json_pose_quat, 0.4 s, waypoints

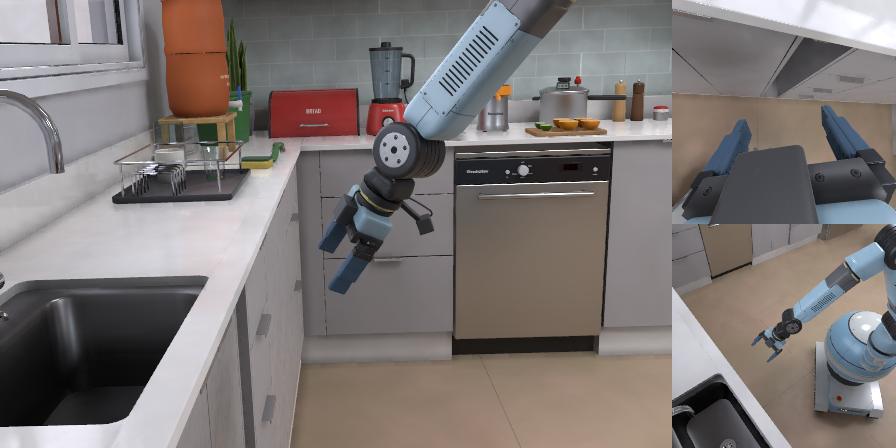R 383 -663 941, 20 -54 -82, -53 -76 37, 94. Camera 1144 132 1269, -68 -70 -23, -71 70 -3
{"arm": {"position": [0.383, -0.663, 0.941], "rotation": [0.245, 0.923, -0.242, 0.173], "gripper": 0.094}}

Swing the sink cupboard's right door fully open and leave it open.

{"arm": {"position": [0.441, -0.651, 0.885], "rotation": [0.393, 0.814, -0.344, 0.254]}}
